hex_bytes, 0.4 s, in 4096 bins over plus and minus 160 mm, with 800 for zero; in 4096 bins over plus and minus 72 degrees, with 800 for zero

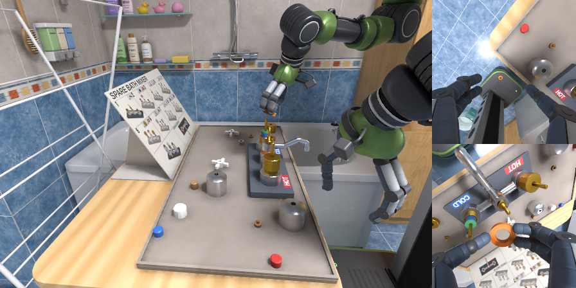R 147 224 669, -38 92 -13, -45 -30 -84, 32, tips 0 -28 129, 12 21 131, -12 21 130. L 224 262 334, 0 100 0, -52 0 85, 74, tips 0 46 145, 12 -45 146, -12 -45 147. Base. Camera 406, -1 43 90, 100 3 0

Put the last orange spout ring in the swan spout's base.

87D8B98D390D97A682DBE8008008008008008008008008008057FD8028008008006A3800800800800800800800800800800800800
